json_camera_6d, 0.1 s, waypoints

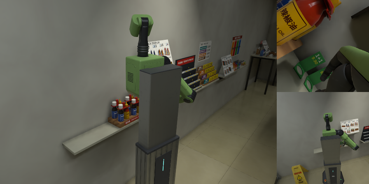R 84 116 1874, -9 56 82, -80 -53 27, 11, tips 15 28 125, 15 65 125, 6 44 74, -10 40 66. Base. Camera 844, 2 -93 -36
{"arm": {"position": [0.084, 0.116, 1.874], "rotation": [-0.588, 0.634, -0.501, -0.803, -0.531, 0.270], "gripper": 0.011, "thumb": [0.015, 0.028, 0.125], "index": [0.015, 0.065, 0.125], "middle": [0.006, 0.044, 0.074], "ring": [-0.010, 0.040, 0.066]}, "base": [0.000, 0.000, 0.000]}

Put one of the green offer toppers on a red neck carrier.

{"arm": {"position": [0.086, 0.074, 1.936], "rotation": [-0.690, 0.545, -0.476, -0.691, -0.692, 0.209], "gripper": 0.011, "thumb": [0.015, 0.028, 0.125], "index": [0.015, 0.065, 0.125], "middle": [0.006, 0.043, 0.073], "ring": [-0.010, 0.040, 0.066]}, "base": [0.000, 0.000, 0.000]}
